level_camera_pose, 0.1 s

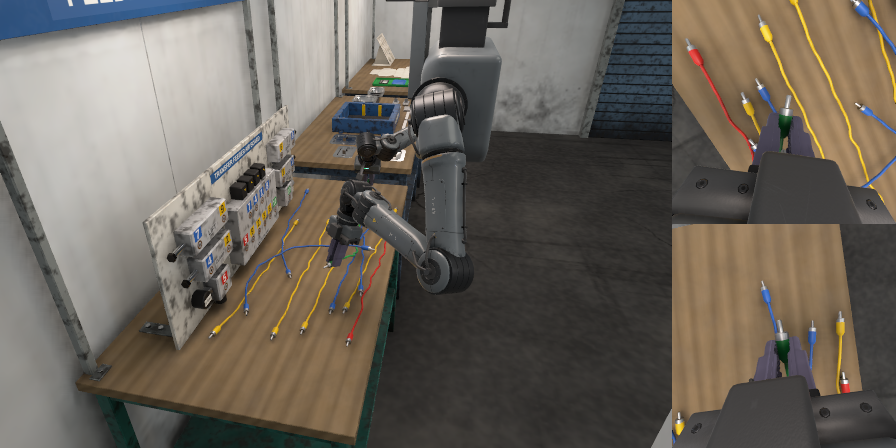R 116 726 1613, 9 88 47, 98 0 -19, 14. L -18 726 1065, -31 94 -16, -63 -7 77, 14. Base. Camera 871, -1 49 87, 100 2 0
R529681653509588547598500481014 L495682516469594484437493577014 B500500500

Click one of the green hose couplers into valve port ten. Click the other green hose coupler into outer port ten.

R529675653505587549600500491000 L497676520466594490450491586000
